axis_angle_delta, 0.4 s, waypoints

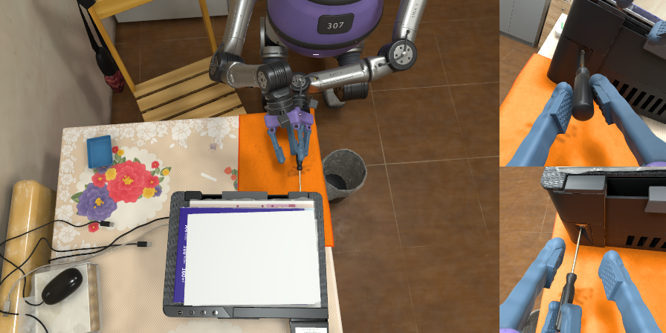R 659 -207 174, 78 16 -60, -7 -94 -34, 36. L 615 -172 85, 100 -8 0, -6 -77 63, 16. Camera 1012 -321 1142, -32 0 -95, 7 100 -2

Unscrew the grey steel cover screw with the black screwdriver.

right position: 0.0 0.0 0.0
left position: 0.1 0.1 0.0; rotation: -1.00 0.08 0.01 52.4; gripper: 0.0
